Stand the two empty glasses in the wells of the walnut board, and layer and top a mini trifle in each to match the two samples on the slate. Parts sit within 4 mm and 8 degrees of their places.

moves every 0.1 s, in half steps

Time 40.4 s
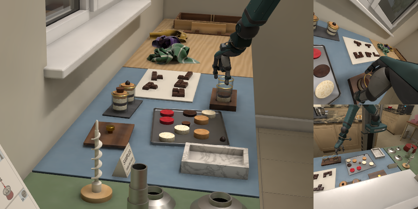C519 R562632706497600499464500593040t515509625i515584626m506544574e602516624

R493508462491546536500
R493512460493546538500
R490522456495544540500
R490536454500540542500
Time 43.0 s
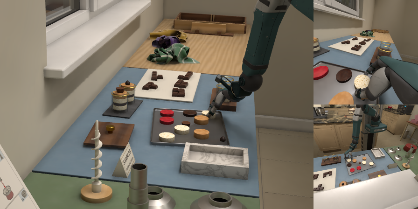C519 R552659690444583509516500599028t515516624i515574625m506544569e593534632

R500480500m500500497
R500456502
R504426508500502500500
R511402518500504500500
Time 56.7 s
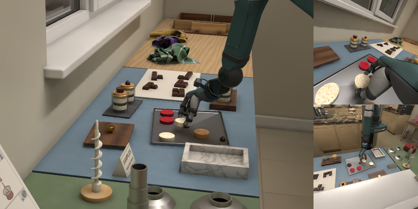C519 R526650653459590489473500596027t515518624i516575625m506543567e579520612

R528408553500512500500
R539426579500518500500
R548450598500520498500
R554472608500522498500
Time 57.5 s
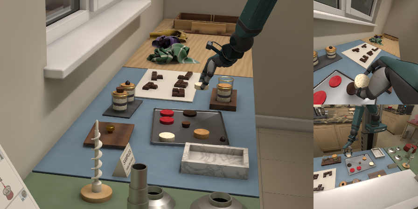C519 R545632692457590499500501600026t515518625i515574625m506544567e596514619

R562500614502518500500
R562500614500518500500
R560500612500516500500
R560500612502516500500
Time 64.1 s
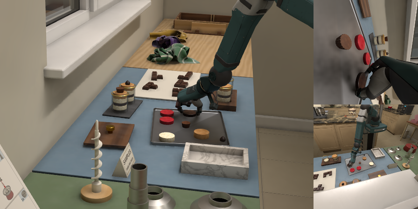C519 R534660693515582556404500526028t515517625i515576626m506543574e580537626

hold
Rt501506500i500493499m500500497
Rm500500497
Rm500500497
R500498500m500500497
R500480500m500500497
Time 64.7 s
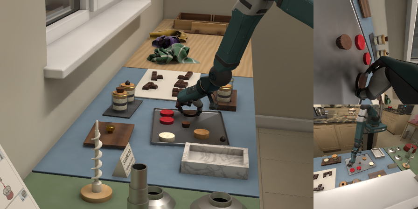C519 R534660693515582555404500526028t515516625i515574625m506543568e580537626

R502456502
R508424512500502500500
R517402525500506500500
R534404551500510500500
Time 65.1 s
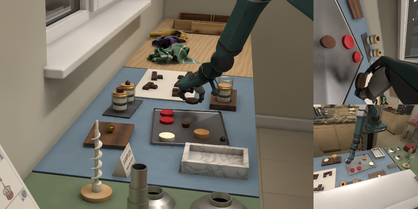C519 R536645695516582555404500528028t516516625i515574625m506543566e585526622

R549422574500514500500
R561448592500518500500
R568468600500518500500
R572484606500518500500
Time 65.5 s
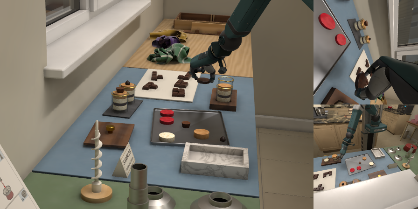C519 R548633713523582553408500540028t516516625i515574625m506543566e593523625

R574494605500518500500
R574498605500518500500
R572502606500516500500
R566510598502514500500
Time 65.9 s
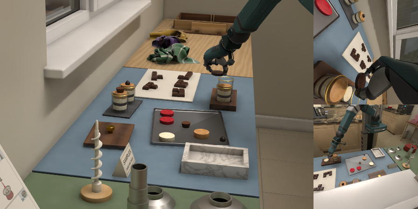C519 R563632736530582549414500551028t516516625i515574625m506543566e600532634

R559520586502512500500
R540532557502508500500
R519538525502504500500
R506526508
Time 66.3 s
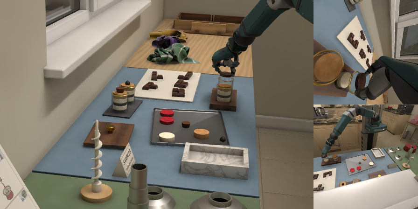C519 R572638749533582547418500557028t516516625i515574625m506543566e603544640

hold
hold
hold
R498502500
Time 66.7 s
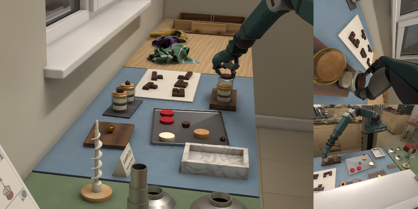C519 R572639749533582547418500557028t516516625i515574625m506543566e603545641

R498504502
R500504502
R500504500t500504499i501496499
Rt500501500i500499500
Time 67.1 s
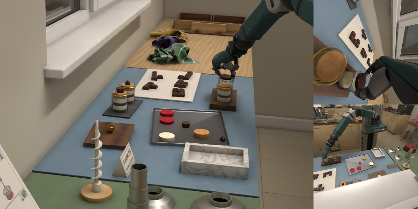C519 R572640749533582547418500557028t515516625i515574625m506543566e603546641

Rt500499500i500501500
Rt500497500i500503500
Rt500495500i500505500
Rt500492500i500509500m500500504
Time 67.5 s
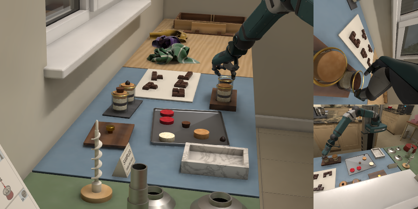C519 R572640749533582547418500557032t515513625i515577625m506543566e603546641

Rt500496500m500500506
Ri500504500m500500506
R500496500m500500504
R500480498
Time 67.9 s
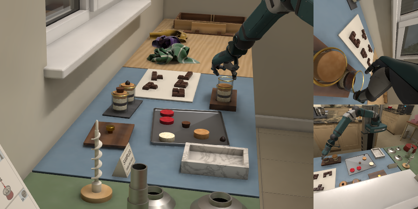C519 R572640749533582547418500557040t515509625i515584625m506543573e603546641

R496464492498500502500
R483460467492504506500
R468466437486506510500
R455478412480508513500
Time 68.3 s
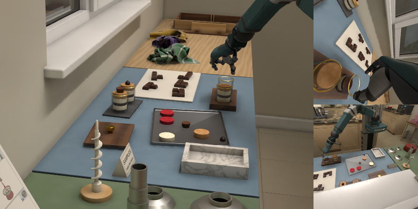C519 R568633742530585543419499559040t515509625i515584625m506543574e602536637

R448492398477510515500
R444498390477512517500
R444498390477514519500
R444498390477516519500
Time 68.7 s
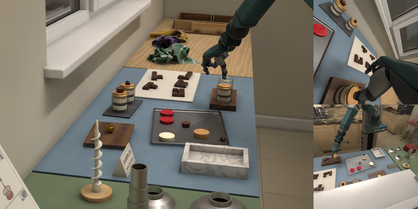C519 R557632719522594526424499566040t515509625i515584625m506543574e598524628

R442500390477518521500
R442500388477520521500
R442500388479520521500
R442500388481520523500
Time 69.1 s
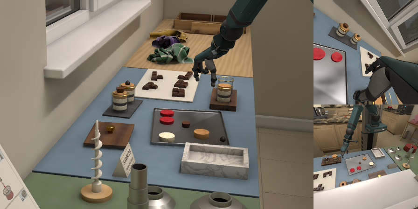C519 R545632695509599509434499575040t515509625i515584625m506543574e594515619

R442500386481520523500
R442500386481518523500
R442502388483518523500
R442504386483516525500
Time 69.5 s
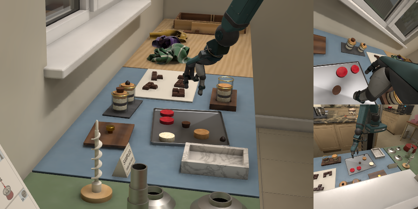C519 R533632670492600495446500584040t515509625i515584625m506543574e589509610

R444510386485514525500
R446524388485512525500
R446540394487510522500
R455566412489506520500
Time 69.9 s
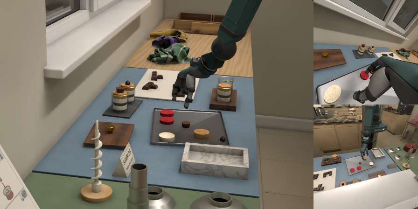C519 R521637647474596486454500589040t515509625i515584625m506543574e582509603

R466584433493504516500
R481578459
R491556482498500504500
R496528494
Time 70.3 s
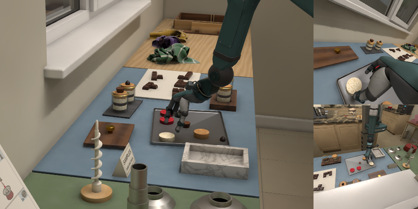C519 R516652637466593483455500589040t515509625i515584625m506543574e572521605

R498510498500500500500
hold
hold
R488506492500498500500
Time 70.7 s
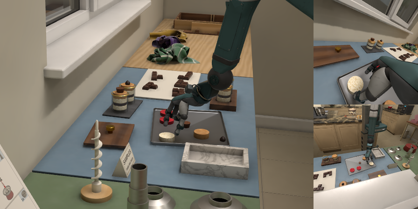C519 R516653637466593483455500589040t515509625i515584625m506543574e571522605

R476512487500494500500
R480520489
R490524494t500505500i501494500
R496520498t500511500i501488500
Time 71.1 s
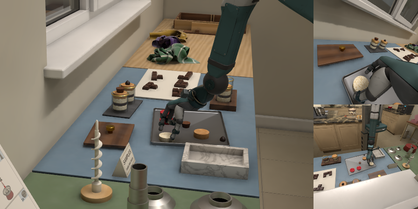C519 R512657635467593482453500588038t515510625i515583625m506543574e568526605

R498512500t500511500i500488500
R500504500t500509500i500495500
Rt500500499
Rt500502499i501495499m500500498
Rm500500497
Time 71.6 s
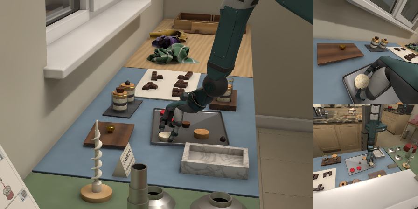C519 R512659635467593482453500588029t515515624i516575625m506543573e568527605

Rt500506499i500493499m500500497
Ri500495500m500500497
Rt500506500m500500497
R500498500m500500497
R500478500
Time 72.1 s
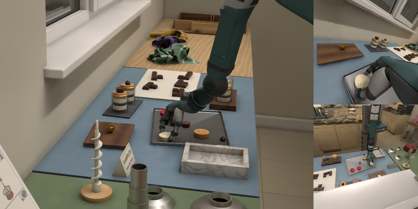C519 R512658635467593482453500588027t515516624i515574626m506543568e568527605

R502454502
R509420516500504500500
R517400533500508500500i501495499m500501499
R532408561500514500500
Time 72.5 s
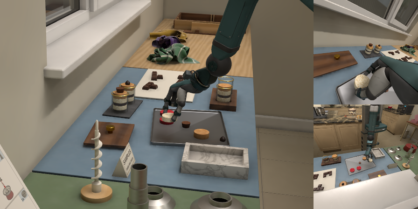C519 R515640640466593484457500590027t515517624i516573626m506544567e575515602

R547430586500520498500t500506499i500493499
R556454602500522498500
R562474612500524500500
R564490616500526500500
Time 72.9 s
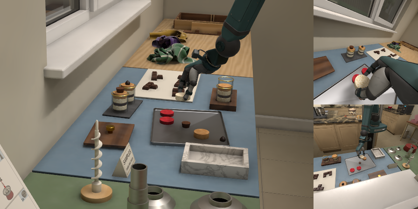C519 R526632662464593489473500596026t515517624i515573625m506544566e586509606

R566498618500524500500
R566500618502524500500
R568500618502522500500
R568500618500522500500
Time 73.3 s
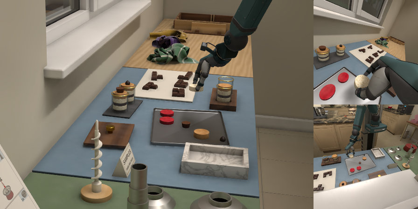C519 R540632687463593496490500599026t515518624i515572625m506544566e593512616

R568502618500522500500
R566502616502520500500
R566500616502518500500
R568500618502518500500
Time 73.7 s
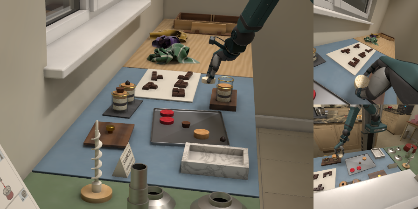C519 R553632712462593501505500600025t515518624i515572625m506544566e599519626

R568502618500518500500
R566502616500516500500
R566500614502514500500
R564506610502514500500
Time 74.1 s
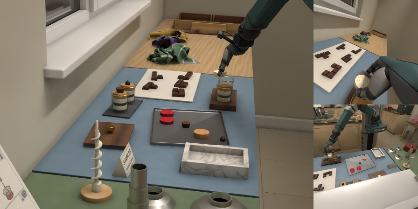C519 R566632737463593505516501599025t515518624i515572625m506544566e605531635

R558514600502512500500
R538528569502508500500
R521536535
R508524512
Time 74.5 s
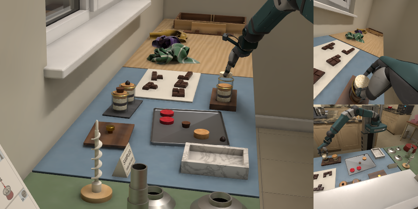C519 R573638750464593507521501598025t515518624i515572625m506544566e608546642

R504508504
hold
hold
R500506500
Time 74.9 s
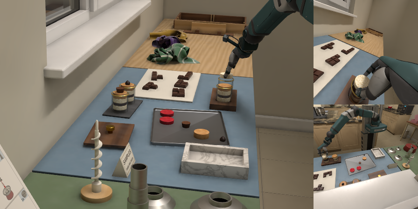C519 R574638750464593508521500598025t515518624i515572625m506544566e608547642

R500510502
R500512502
R500510500t499504500i501496500
R500506500t500501500i500499500
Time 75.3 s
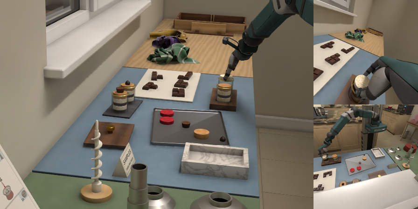C519 R574640750464593508521500598025t515518624i515572626m506544566e608548643

Rt500499500i500501500
Rt501497500i500503500
Rt500495500i500505500
Rt500490500i500512500m500499503
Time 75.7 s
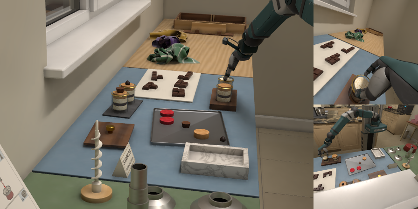C519 R574641750464593508521500598032t515514624i515576626m506544567e608549643

Rt500493500i500510500m500499505
Rt500497500i500506500m500500506
hold
Rm500500503
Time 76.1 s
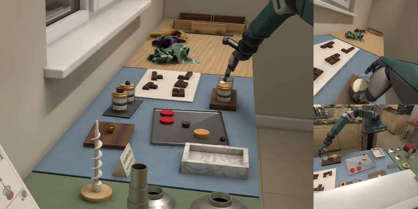C519 R574641750464593508521500598040t515509624i515585626m506544573e608549643

R500496500
R500480498
R498464492
R491460464500500502500
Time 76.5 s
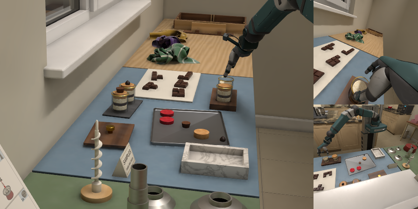C519 R573636749463593508521500598040t515509624i515585626m506543574e608545642

R484466433500498504500
R475480405500496504500
R468494387500496504500
R468500379500494506500
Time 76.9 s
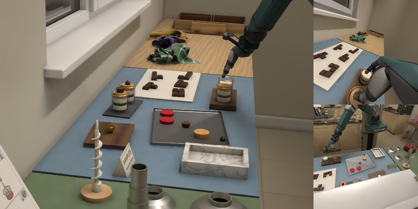C519 R568632728460591508519499598040t515509624i515585626m506543574e607528634

R466500377500494504500
R466502377498492504500
R464502377498492506500
R462502375498490506500
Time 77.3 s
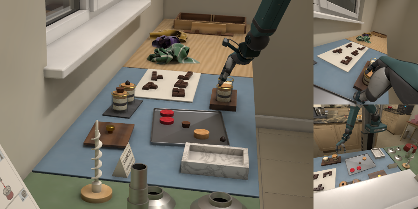C519 R562632702456589507514499599040t515509624i515585626m506543574e604515624

R464502375500490506500
R464502377500488506500
R462502377498486504500
R462506377498486504500
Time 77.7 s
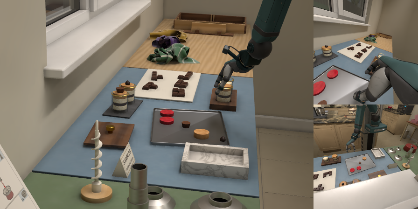C519 R555632676452588503505499600040t515509624i515585626m506543574e600508615

R462512377498484506500
R464526381498484506500
R466542387498484506500
R471566407498486504500
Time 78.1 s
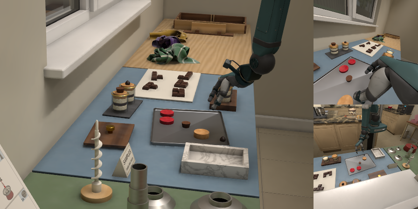C519 R548639651449586497494500600040t515509624i515585626m506543574e593508610

R475584429498488504500
R485576459
R491556482500496502500
R498528494
